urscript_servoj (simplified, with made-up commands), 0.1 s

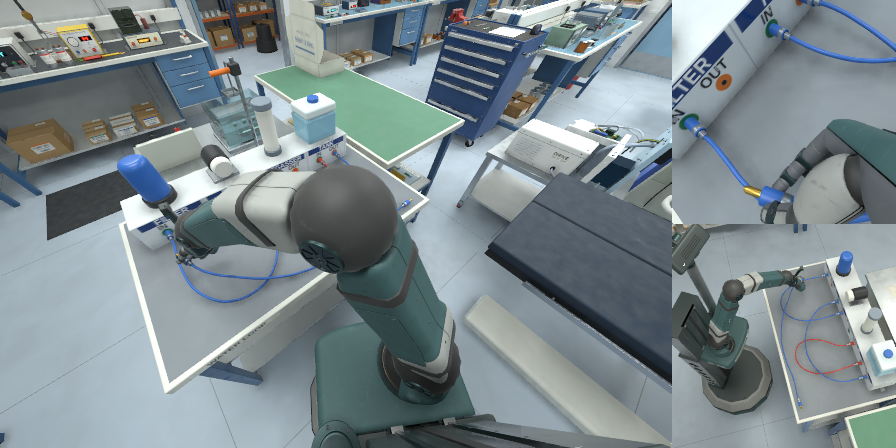R joints -58 23 105 22 117, 361 533 92, -12 82 -55, 60 -39 -70, 3, tips 14 34 124, 16 59 125, 6 45 63. Torso joints 537. Base. Camera 14 165 632, 61 -7 -79, -11 -99 0
servoj([-1.0194, 0.3994, 1.8313, 0.3869, 2.0476])
rq_move(246)
set_thumb([0.014, 0.034, 0.124])
set_index([0.016, 0.059, 0.125])
set_middle([0.006, 0.045, 0.063])
set_torso([0.537])
set_base([0.000, 0.000, 0.0000])

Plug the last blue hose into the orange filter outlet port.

servoj([-0.9508, 0.5049, 1.6788, 0.4716, 2.2011])
rq_move(255)
set_thumb([0.021, 0.069, 0.107])
set_index([0.023, 0.026, 0.107])
set_middle([0.006, 0.045, 0.062])
set_base([0.000, 0.000, 0.0001])
